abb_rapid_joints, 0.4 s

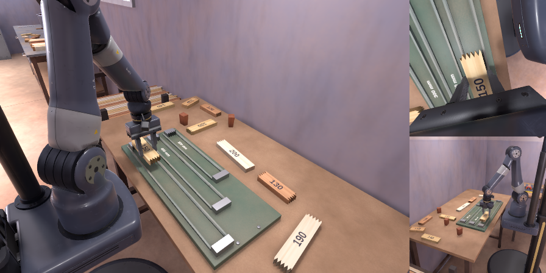R joints -36 22 119 -7 41 131, 302 158 75, 1 -9 -100, -100 -1 -1, 44. Torso joints 526. Base. Camera 41 -514 590, 52 66 -54, 80 -60 2
MoveAbsJ [-36.3,22.5,118.9,-6.7,41.4,130.8], vmax, fine, tool0;
g_MoveTo 43.9;
Set_torso [526.3];
Set_base [0.0,0.0,0.0];

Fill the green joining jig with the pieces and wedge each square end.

MoveAbsJ [-37.0,27.6,119.5,-7.5,35.9,133.5], vmax, fine, tool0;
g_MoveTo 33.9;
